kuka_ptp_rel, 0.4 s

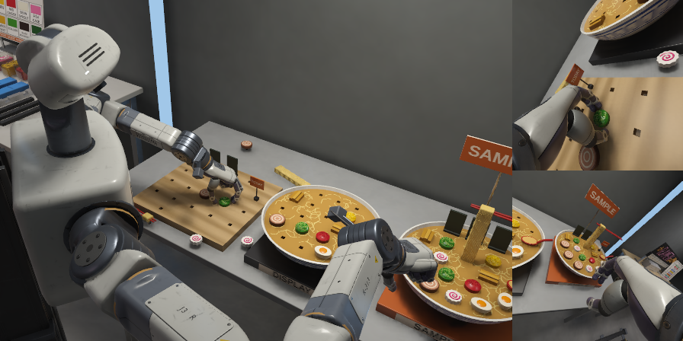R joints 122 72 -123 114 62 -46 50, 580 -329 229, 21 2 -98, 97 9 21, 35, tips 15 22 125, 24 71 125, 7 71 125, -10 40 66, -22 39 60. L joints 26 74 -51 125 36 -51 48, 451 292 14, 0 1 -100, -98 21 0, 43, tips 15 -18 124, 23 -76 125, 6 -76 125, -10 -40 66, -21 -39 59. Torso joints 696. Base. Camera 44 -757 888, 36 74 -56, 91 -42 3

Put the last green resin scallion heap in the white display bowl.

R: GRIP(34.9)
L: GRIP(29.7)
L: SET_thumb({thumb_x 0.0, thumb_y -7.0, thumb_z 0.0})
L: SET_index({index_x 0.1, index_y 8.1, index_z 0.0})
L: SET_middle({middle_x 0.0, middle_y 7.3, middle_z 0.0})
